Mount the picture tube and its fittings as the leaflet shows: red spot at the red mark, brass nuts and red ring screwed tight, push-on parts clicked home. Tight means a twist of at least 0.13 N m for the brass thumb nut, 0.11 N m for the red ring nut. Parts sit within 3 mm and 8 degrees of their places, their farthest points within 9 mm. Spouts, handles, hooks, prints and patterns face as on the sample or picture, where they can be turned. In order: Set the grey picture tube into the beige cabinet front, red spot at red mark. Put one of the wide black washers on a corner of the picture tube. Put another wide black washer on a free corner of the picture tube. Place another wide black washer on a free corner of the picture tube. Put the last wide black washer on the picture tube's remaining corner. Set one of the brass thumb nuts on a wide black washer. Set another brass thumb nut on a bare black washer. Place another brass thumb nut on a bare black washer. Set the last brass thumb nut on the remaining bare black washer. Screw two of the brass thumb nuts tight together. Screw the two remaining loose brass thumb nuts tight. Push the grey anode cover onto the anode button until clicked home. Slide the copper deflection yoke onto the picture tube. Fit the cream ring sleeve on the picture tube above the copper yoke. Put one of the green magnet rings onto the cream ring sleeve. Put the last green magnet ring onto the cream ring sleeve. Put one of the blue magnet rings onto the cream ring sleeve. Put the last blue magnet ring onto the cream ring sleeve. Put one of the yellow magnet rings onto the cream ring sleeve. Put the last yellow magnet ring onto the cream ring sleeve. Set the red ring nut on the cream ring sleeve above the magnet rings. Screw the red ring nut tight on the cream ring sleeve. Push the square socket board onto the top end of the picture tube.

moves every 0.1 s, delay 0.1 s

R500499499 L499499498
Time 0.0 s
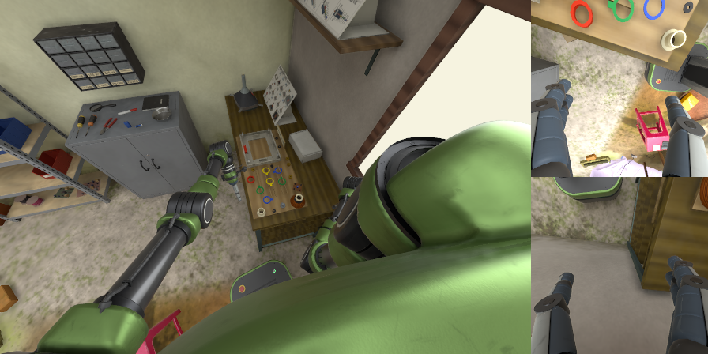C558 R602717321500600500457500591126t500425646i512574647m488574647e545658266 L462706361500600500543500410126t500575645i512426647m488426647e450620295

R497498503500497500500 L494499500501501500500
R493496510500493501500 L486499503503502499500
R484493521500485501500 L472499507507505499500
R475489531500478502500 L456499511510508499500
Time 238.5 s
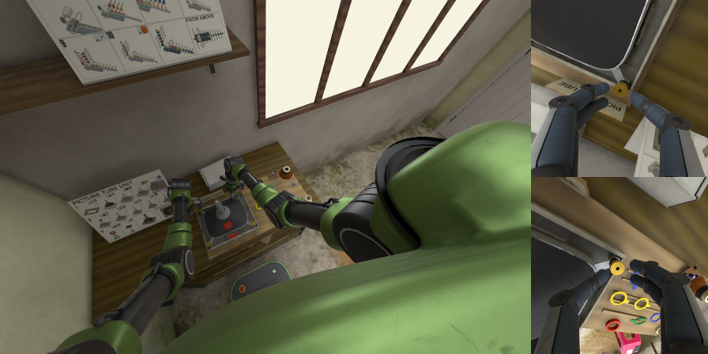C558 R465728367511597520546477586030t500476646i512523647m488523647e517644305 L408728340518597515426523437029t500524646i512478647m488477647e435647262

R504514498500500501500 L501514502
R503515499 L501516501
R502515499 L501514501500500500500
R501512499 L501513500
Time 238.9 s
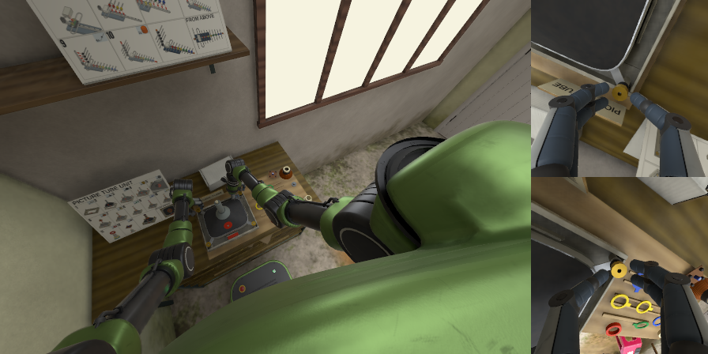C558 R466733366511597520546477586030t500476646i512523647m488523647e517644306 L408733341517597515426523437029t500524645i512478647m488477647e434645265

R501508499 L501508499
hold
hold
hold
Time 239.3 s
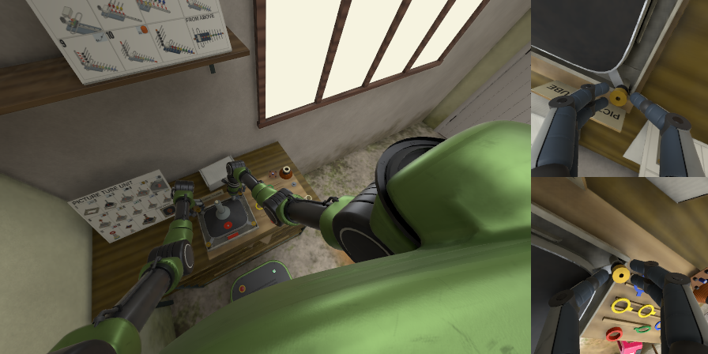C558 R466735366511597520546477586030t500476646i512523647m488523647e517643306 L409735341517597515426523437029t500524645i512478647m488477647e434645266

hold
R500499499t500507500i500494500m500494500 Lt500495500i500506500m500505500
hold
Rt500507500i500494500m500494500 L500499499t500495500i500506500m500506500
Rt500502500i500494500m500494500 Lt500495500i500506500m500506500
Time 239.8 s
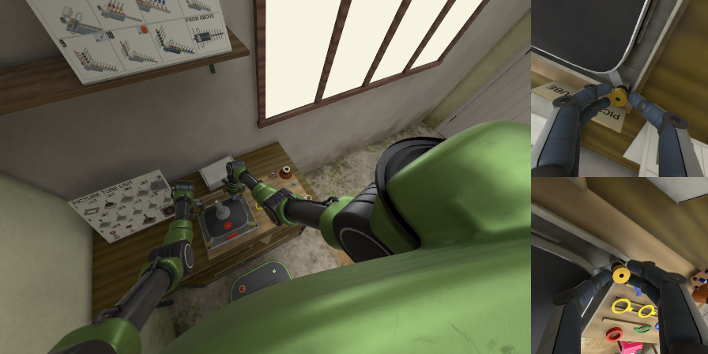C558 R466735366511597520546477586020t500481646i512518647m488518647e516643307 L409735341517597515426523437021t500520646i512482647m488481647e434645266

Rt500501499i500494500m500494500 Lt500500499i500506500m500506500
Rt500505498i500498499m500498499 Lt500501500i500501500m500503500
Rt500509497i500496498m500496498 Lt500495498i500504498m500502498
Rt500512496i500494497m500495497 Lt500491497i500505497m500504498
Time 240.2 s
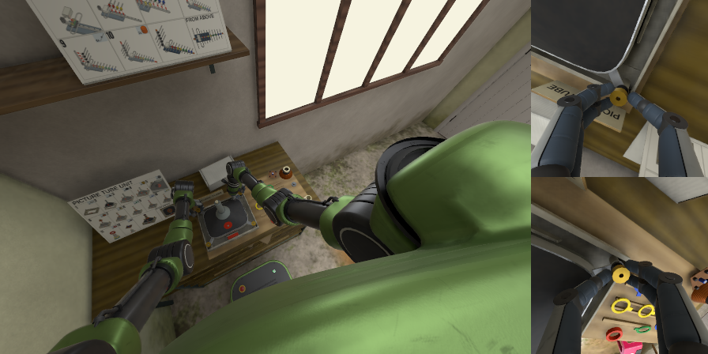C558 R465735366510597520546477586017t500481646i512516647m488516647e516643307 L408735341517597515426523437019t500520646i512484648m488485647e434645266

Rm500494497 Lt500489497i500507497m500506498
Ri500493497 Lt500490497m500506498
Li500508497
L501499499
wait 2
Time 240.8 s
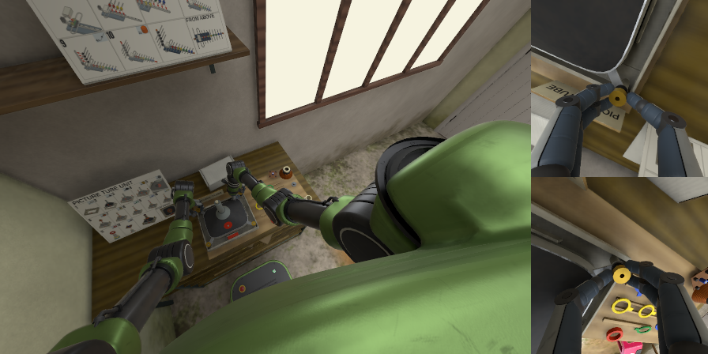C558 R466736366511597520546478586016t500483646i512516647m488516646e516643307 L408735341517597515426523437016t500518645i512484647m488485647e434645266

R500498499500508500500 L500499499500508500500
R500498500500521500500 L500499500500521500500
R499498501500538500500 L500499500500538500500
R499498501500553500500 L500499501500553500500
R499498501500563500500 L500499501500563500500
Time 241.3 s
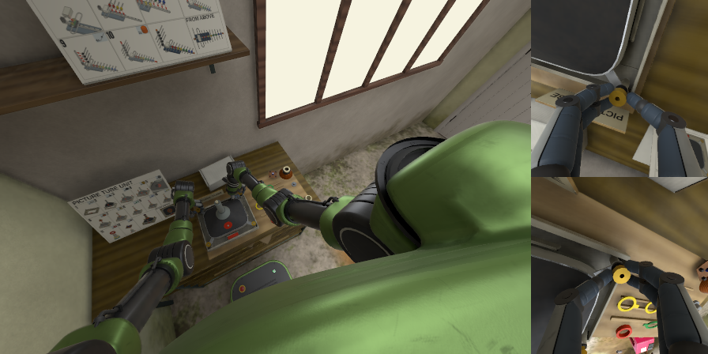C558 R465735366516597516566477572016t500483646i512515646m488516646e517644306 L408735341521597510412523457016t500518645i512484647m488485647e435645264

R500498502501569500500 L501499502500568500500
R500499502501571500500 L501499502500570501500
R501499502501571501500 L501499501501571501500
R501499502501567501500 L502499501501567501500
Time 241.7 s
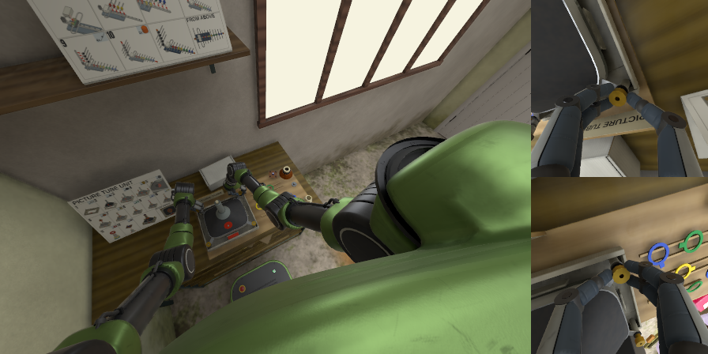C558 R465735367523597504596476517016t500483646i512515646m488516646e519645304 L409735341523597495405524518016t500518645i512484647m488485647e435647262

R502498501501560501500 L501499500501560501500
R502498501501545501500 L501499500501545501500
R502499500501527500500 L500499500501527500500
R502499499501513500500
